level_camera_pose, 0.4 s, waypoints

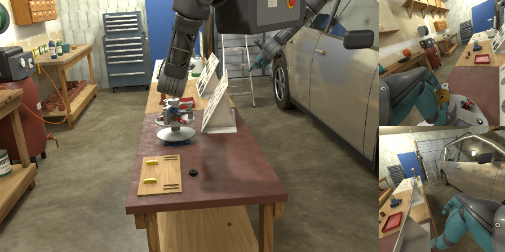R 326 388 1912, -56 73 38, 56 -1 83, 44, tips 15 6 125, 15 87 126, 7 44 74, -10 41 66. L -109 461 1707, 9 95 31, 72 15 -68, 22, tips 17 -21 107, 17 -72 108, 6 -45 63, -10 -43 56. Base. Camera 704, -2 34 94, 100 6 0
R582597728444573538556499583044t500500500i500500500m500500500r500500500 L473615677509595531572515432022t500500500i500500500m500500500r500500500 B500500500

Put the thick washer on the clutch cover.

R582597728444573538556499583045r499500499 L473616677509595531572515432008t500496499i501505498r500501501
